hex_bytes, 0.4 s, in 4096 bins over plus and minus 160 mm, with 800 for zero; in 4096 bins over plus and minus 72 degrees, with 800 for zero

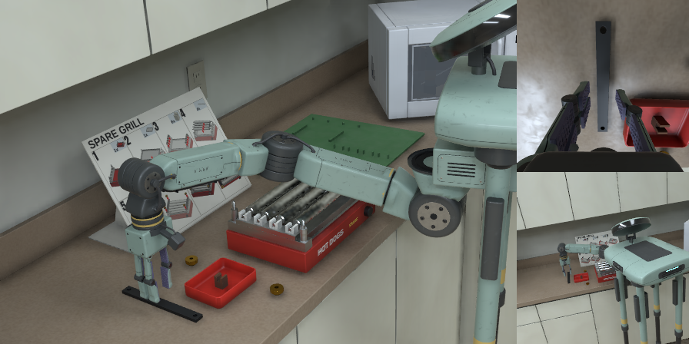R -268 846 1302, 0 100 0, 58 0 81, 40. Base. Camera 894, -3 42 91, 100 7 0

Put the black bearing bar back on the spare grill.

7F77FE8FF800800800AB1800800800
